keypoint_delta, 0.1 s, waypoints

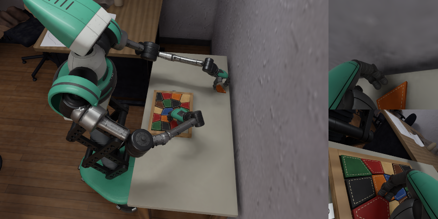R 58 1163 794, -10 99 14, -67 -17 73, 48, tips 15 14 124, 24 77 125, 7 77 125, -10 42 58, -22 42 52. L 340 1163 1069, 1 100 -1, -92 0 -40, 56, tips 15 -11 124, 24 -82 126, 7 -83 125, -10 -40 66, -22 -39 60. Base. Camera 1196, 0 79 61, 100 0 0

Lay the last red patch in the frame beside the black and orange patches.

R500500501490497509510503487t501504500i500498500m500498500r500500500l501499501 L501506498506501502495501498t500495500i500505500m500505500r500500500l500500500 B500500500
